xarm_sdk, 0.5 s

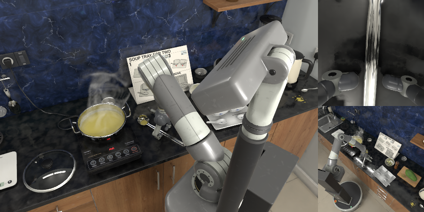R 504 -240 9, 0 0 -100, 9 -100 0, 34, tips 0 -30 158, 30 122 159, 0 27 160, -30 125 157. Base. Camera -147 517 1086, 50 -56 -66, -75 -66 -1
arm.set_servo_cartesian([503.9, -240.3, 9.5, -179.9, 0.1, 5.0])
arm.set_gripper_position(190)
arm.move_thumb(0.0, -30.2, 157.8)
arm.move_index(30.3, 122.0, 159.4)
arm.move_middle(0.0, 27.2, 159.6)
arm.move_ring(-30.3, 124.8, 156.7)
base.move(0.0, 0.0, 0.0)

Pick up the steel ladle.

arm.set_servo_cartesian([503.9, -240.3, 9.7, -179.9, 0.1, 5.0])
arm.set_gripper_position(114)
arm.move_thumb(0.0, -23.2, 157.9)
arm.move_index(30.3, 124.6, 156.9)
arm.move_middle(0.0, 19.7, 160.6)
arm.move_ring(-30.3, 124.9, 156.6)
